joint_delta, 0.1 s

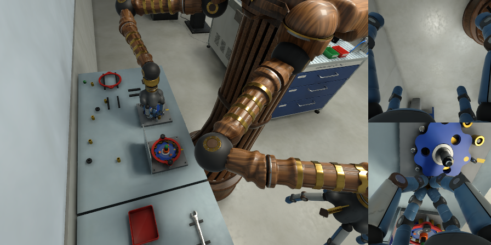R joints 43 81 -116 128 66 -76 -43, 468 -112 916, 0 0 -100, -70 72 0, 8, tips 0 -17 179, 13 0 178, -4 11 176, -15 -4 179. L joints 16 75 82 126 -82 -106 -20, 212 687 1110, 0 0 -100, 50 -87 0, 195, tips 0 110 179, 110 0 179, 0 -110 179, -110 0 179. Torso joints 423. Base. Camera 744 600 1763, -37 -53 -77, -87 48 9

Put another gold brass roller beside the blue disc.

R498498495498495499503492t500514492i482502489m501485491r519503489 L500500499500499500500500 B500500500
